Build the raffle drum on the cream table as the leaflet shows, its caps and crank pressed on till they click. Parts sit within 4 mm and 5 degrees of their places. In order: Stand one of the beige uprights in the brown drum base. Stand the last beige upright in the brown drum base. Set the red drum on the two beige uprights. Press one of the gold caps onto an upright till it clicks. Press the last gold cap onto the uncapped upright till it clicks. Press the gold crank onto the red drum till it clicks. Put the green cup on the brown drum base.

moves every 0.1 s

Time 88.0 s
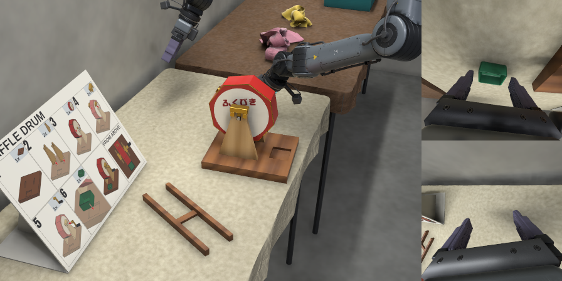C533 R465665625453585479507528596091e489570714 L531697598456585528447500415078e608607523

L498507501
hold
L500500500
L500500500500499500497e497499499
hold
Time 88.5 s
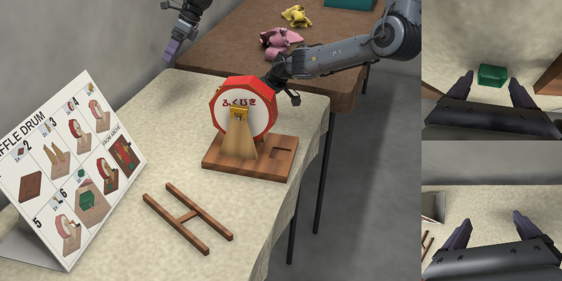C533 R465665625453585479507528596091e489570714 L530699598456585527448500415078e607607524

hold
hold
L500500500500500500497
hold
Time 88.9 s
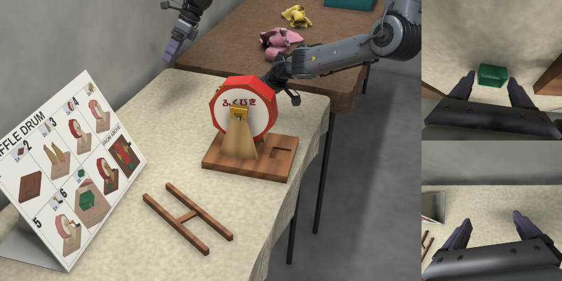C533 R465665625453585479507528596091e489570714 L530699598456585527448500415073e607607523

L500500500500500500497
hold
L500500500500500500497
hold
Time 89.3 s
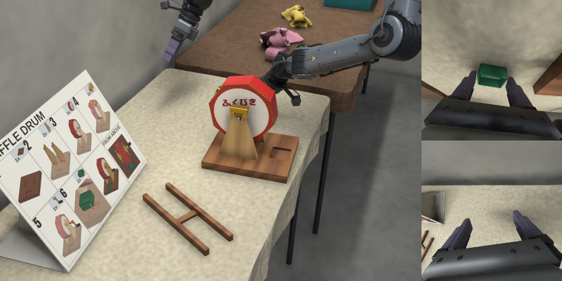C533 R465665625453585479507528596091e489570714 L530699598456585527448500415067e607607523

L500500500500500500497
hold
L500500500500500500497
hold
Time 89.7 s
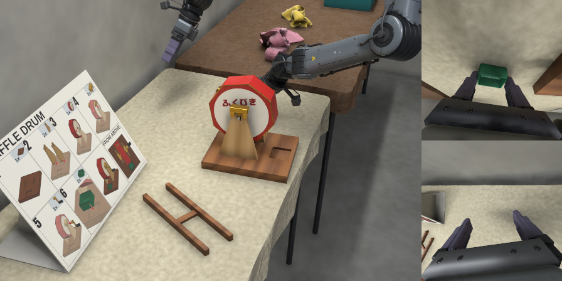C533 R465665625453585479507528596091e489570714 L530699598456585527448500414061e607607524

L500500500500500500497
hold
L500500500500500500497
hold
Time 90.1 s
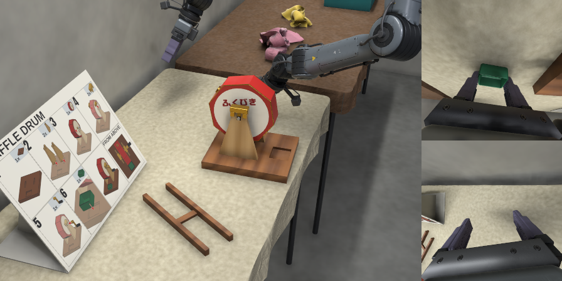C533 R465665625453585479507528596091e489570714 L530699598456585527448500414056e607607524

L500500500500500500497
hold
hold
L500500500500500500497
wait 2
L503490499499499500500
L508481496497498501500
L523480488496496502500
